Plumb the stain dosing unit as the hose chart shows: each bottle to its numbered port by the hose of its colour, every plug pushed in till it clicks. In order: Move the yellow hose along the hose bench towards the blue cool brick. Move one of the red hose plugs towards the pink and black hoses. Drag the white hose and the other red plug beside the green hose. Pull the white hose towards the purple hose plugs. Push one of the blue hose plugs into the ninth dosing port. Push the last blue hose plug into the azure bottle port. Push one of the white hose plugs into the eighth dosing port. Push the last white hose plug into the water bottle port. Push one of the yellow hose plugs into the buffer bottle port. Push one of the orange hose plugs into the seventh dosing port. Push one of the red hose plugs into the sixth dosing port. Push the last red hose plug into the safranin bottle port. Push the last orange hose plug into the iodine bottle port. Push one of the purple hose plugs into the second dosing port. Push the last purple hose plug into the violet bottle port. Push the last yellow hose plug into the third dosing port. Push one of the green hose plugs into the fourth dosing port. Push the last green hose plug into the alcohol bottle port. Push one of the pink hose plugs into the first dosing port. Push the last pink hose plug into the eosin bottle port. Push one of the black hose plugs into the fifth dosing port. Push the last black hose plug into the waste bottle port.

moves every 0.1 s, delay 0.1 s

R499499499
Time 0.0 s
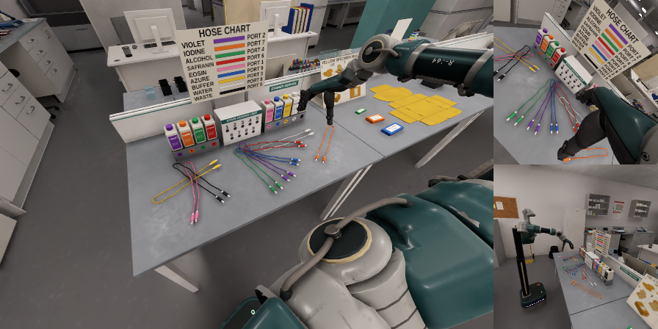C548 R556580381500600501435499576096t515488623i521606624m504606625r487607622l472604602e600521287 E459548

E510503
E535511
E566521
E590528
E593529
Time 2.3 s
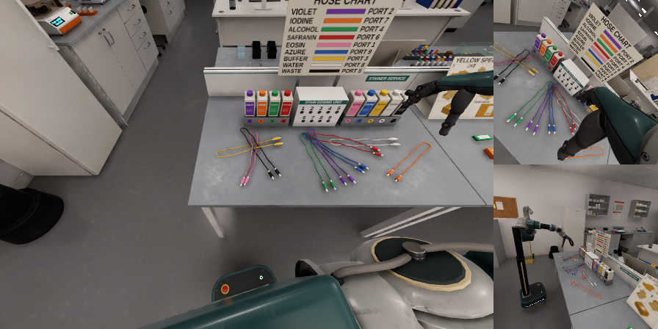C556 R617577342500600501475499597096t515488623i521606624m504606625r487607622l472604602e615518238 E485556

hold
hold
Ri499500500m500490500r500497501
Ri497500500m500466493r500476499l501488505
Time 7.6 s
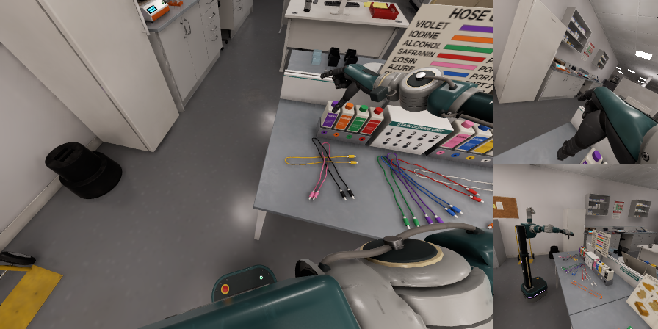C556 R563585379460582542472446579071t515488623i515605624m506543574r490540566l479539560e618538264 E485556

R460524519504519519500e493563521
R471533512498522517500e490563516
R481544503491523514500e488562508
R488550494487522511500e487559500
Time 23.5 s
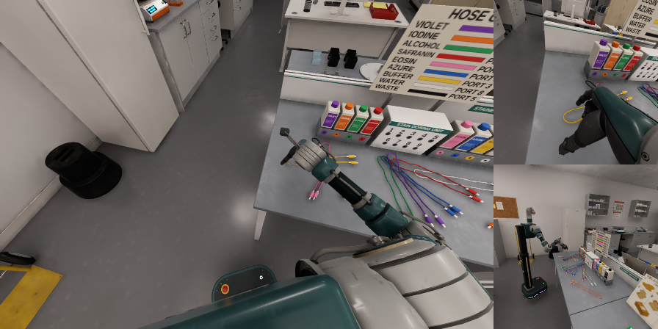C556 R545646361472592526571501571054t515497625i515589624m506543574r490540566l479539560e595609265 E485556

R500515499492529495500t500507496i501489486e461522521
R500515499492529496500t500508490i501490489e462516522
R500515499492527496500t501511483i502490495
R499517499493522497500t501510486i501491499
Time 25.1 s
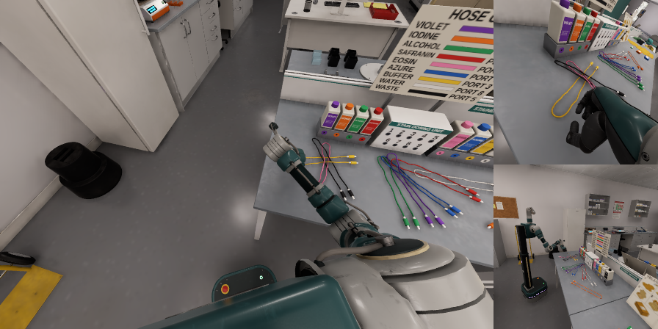C556 R547659360494598520598502519009t517530605i518563607m506544574r490540566l479539559e570622276 E485556

hold
R499499498t499499500
hold
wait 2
Re495503498
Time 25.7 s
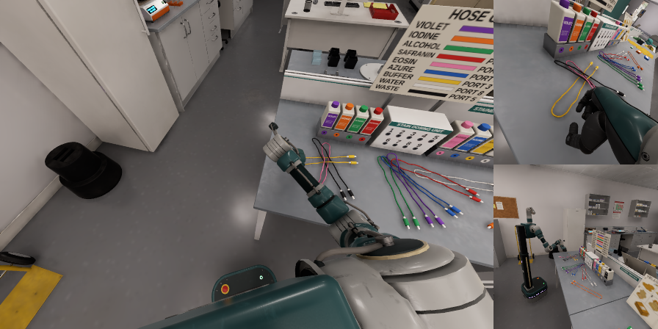C556 R547659360494598520598502519012t517528606i517566608m506544574r490540567l479539560e570622276 E485556

R499499500e484511492
R499499499e473516487
Re468517485
Re466515485
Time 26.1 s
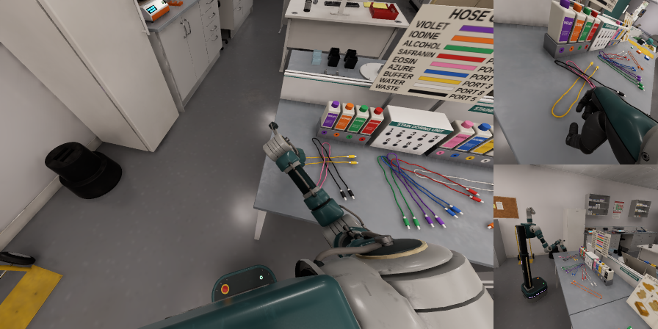C556 R546658360494598520598502519012t517528606i517566608m506544574r490540567l479539560e564626273 E485556

R500499499e464513487
Re463511488
Re472507492
hold
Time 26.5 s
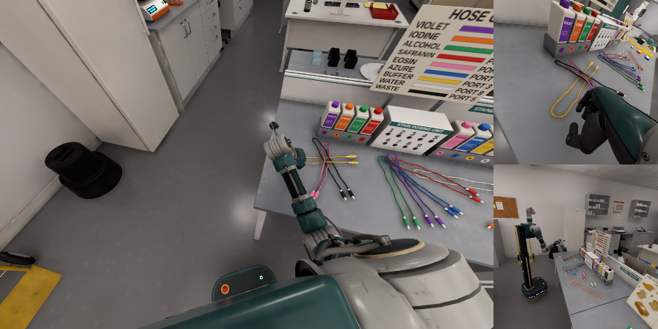C556 R547658360494598520598502519012t517528606i517566608m506544574r490540567l479539560e550631268 E485556

hold
hold
R497508510e507495511
R495516521e507493520
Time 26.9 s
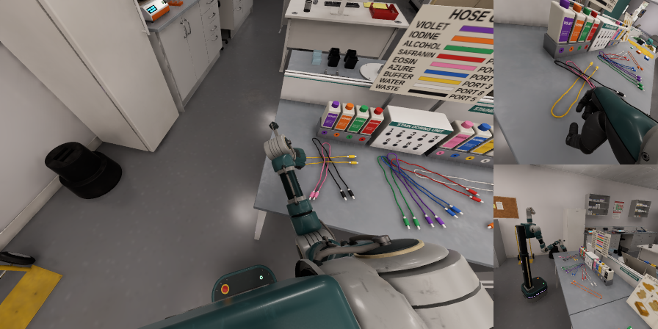C556 R547659360494598520598502519012t517528606i517566608m506544574r490540567l479539560e546632267 E485556

R496520524e502493521
R496519519
R497517511501500500500
R498515504
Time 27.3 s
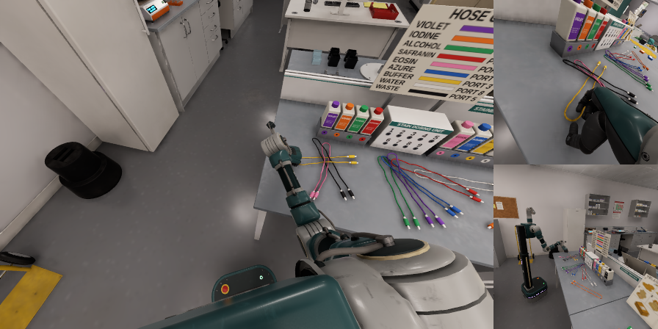C556 R545666368494598520598502519012t517528606i517566608m506544574r490540567l479539560e547630274 E485556

R499513501e502499502
R499512500e505498502
R500507499
hold
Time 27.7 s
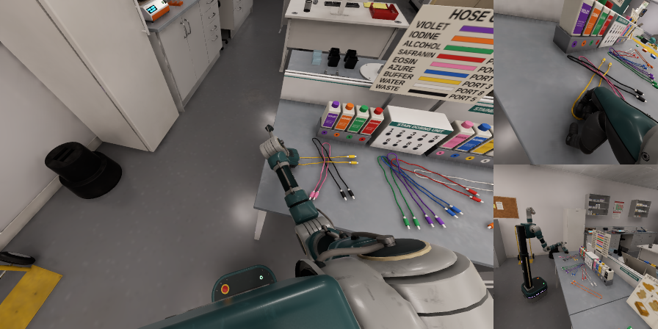C556 R545672370495598520598502519012t517528606i517566608m506544574r490540567l479539560e547629275 E485556

hold
Rt501505500i501495500
hold
hold
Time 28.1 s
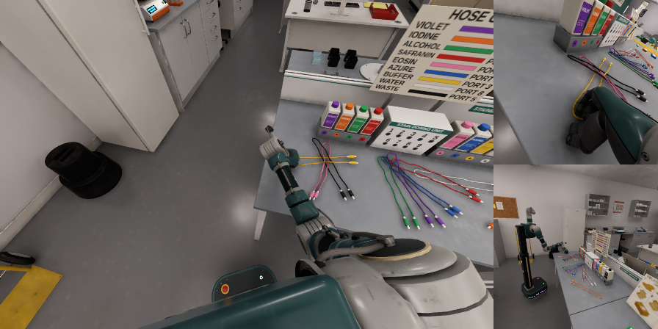C556 R545672370495598521598501519011t517528606i518565608m506544574r490540567l479539560e548629275 E485556

Rt500502500i500495500
hold
Rt499502500i500496500
Rt500503500i501496500
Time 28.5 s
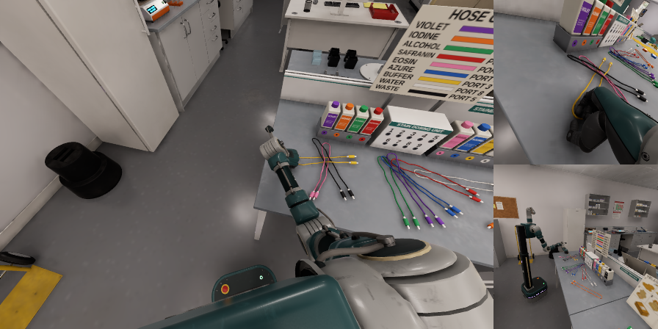C556 R545673370495598520598501519003t518533606i518559607m506544574r490540567l479539560e548629275 E485556

Rt500503500i501496500
Rt500503500i500496500
Rt500503500i500496500
Rt500503500i500496500
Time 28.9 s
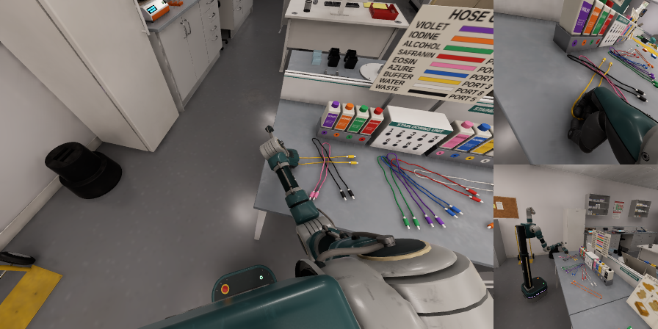C556 R545673370495598520598502519000t518536606i519554607m506544574r490540567l479539560e548629275 E485556

Ri501496500
Rt500504500i501496499
R499501499i500499500
Rt500506497i501494497m500500499r500500498l500500499
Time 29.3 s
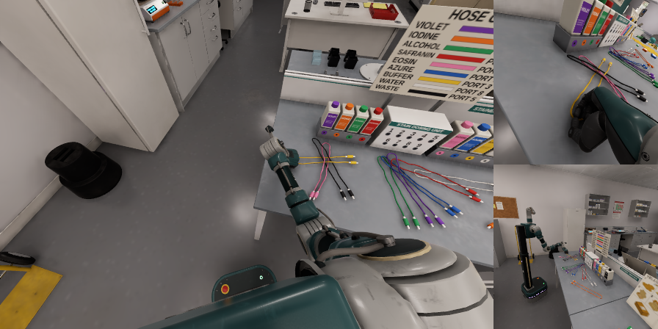C556 R545672370495598520598502519000t518538607i520552608m506544574r490540567l479539560e548629275 E485556

Rt501512493i502488492m500500497r500500497l500500497
Rt502517489i503483488r500500497
Rm500500497r500500497l501500497
R499498499m500500497r500500497l501500497
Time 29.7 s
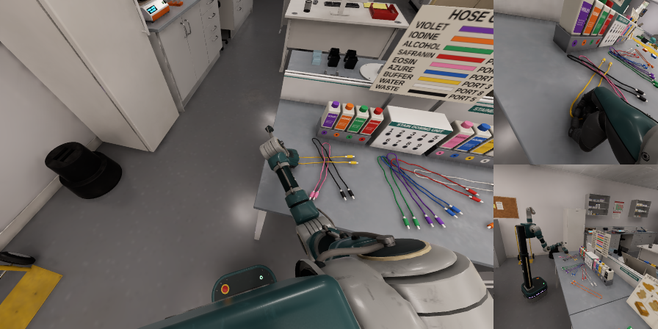C556 R545672370494598520598502519000t518538606i520552608m506544572r490540564l479539557e548629275 E485556

R499493499m500500497r500500497
R495486500500499500500m500500497r500500497l500500498
R489481502500498500500t501514491i502487491m500500497r500500497l500500498
R481479503501497500500t500509495i501491495m500500497l500500498
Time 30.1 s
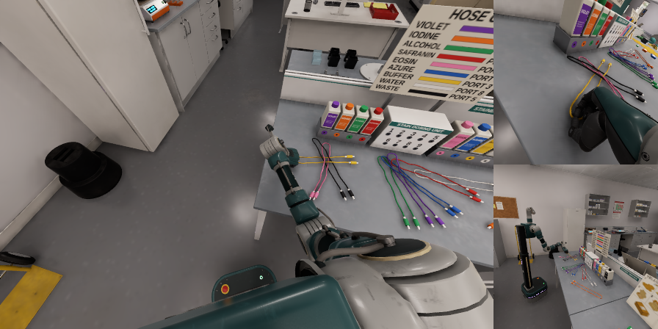C556 R545670370494598520598502519000t518538607i520551608m506544568r490540560l479539554e548629275 E485556

R476478505501495499500i501492495m500500497r500501497l500501498
R476475507502494498500m500500497
R479471509503493498500l500501499
R482467508505492498500m500501498r499501499l500501499e500496510
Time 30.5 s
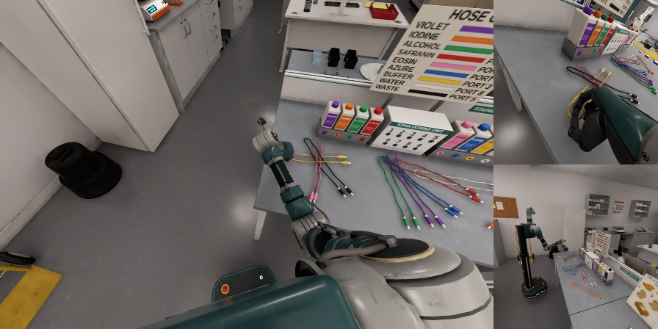C556 R537661372494598521597500525000t519538607i522551608m506544565r490540557l479540552e544628278 E485556

R484464509505492498500e503495510
R488463509505491498500r500502499l500501499e504494511
R490461510505490498500e505493512
R494459510505488497500
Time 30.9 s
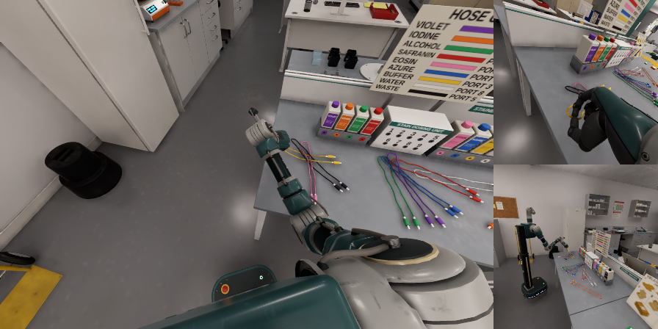C556 R530647377494596527593496536000t519538607i522551608m506545563r490542556l478541551e545626282 E485556

R498457511504486497500
R504455511503484497500r499501500
R508454511503483496500
R511453511503482495500e524485516
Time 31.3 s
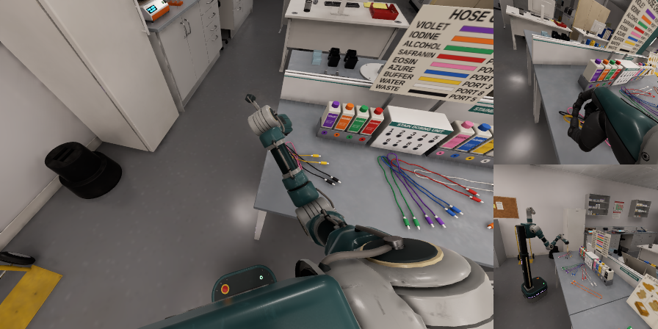C556 R529631382492595530584490553000t519538607i522551608m506545563r490543556l478542551e549623287 E485556

R512453511503482495500e525482517
R512453512503482496500e524481517
R512453512503482496500
R511455511503482496500
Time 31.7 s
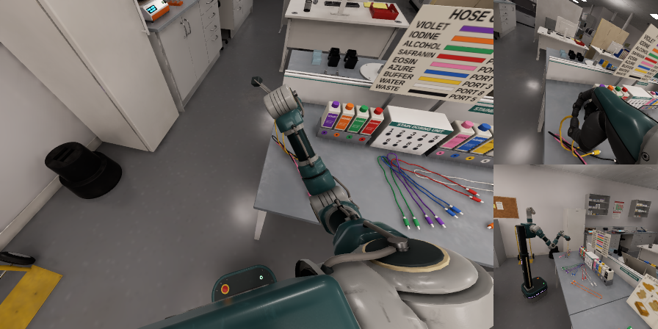C556 R534612387491594532567482572000t519538607i522551608m506545563r490543556l478542551e558616294 E485556

R511457510503484497500
R508467507503488498500
R504483502
R500496499
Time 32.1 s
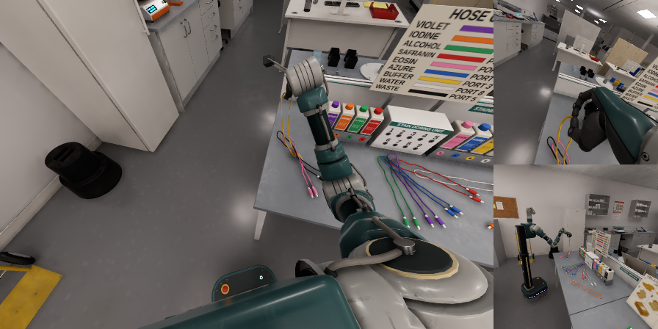C556 R538595391488594533549477584000t519538607i522551608m506545563r490543556l478542551e565609299 E485556

R499499498500500500500
hold
hold
hold
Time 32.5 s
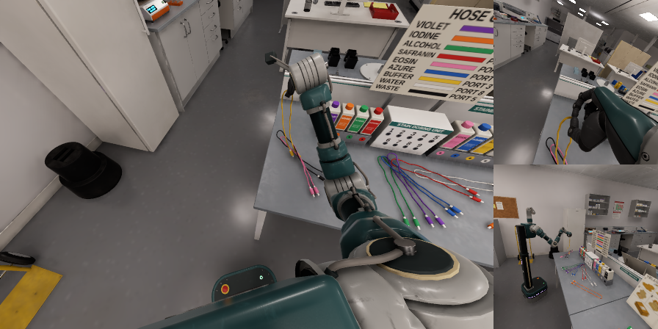C556 R539594391488594533548476585000t519538607i522551608m506545563r490543556l478542551e565609299 E485556

hold
hold
hold
hold
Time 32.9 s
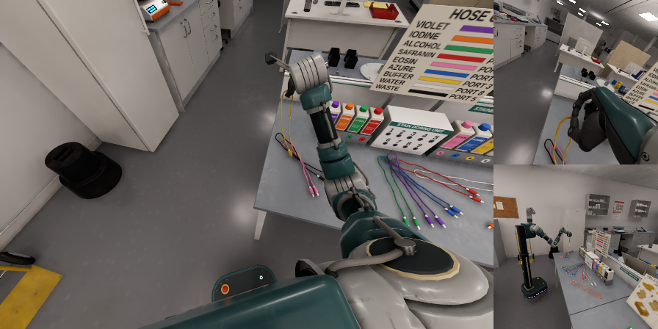C556 R539594391488594533548476585000t519538607i522551608m506545563r490543556l478542551e565609299 E485556

hold
R499499499
R500498498
R503492492502499499500
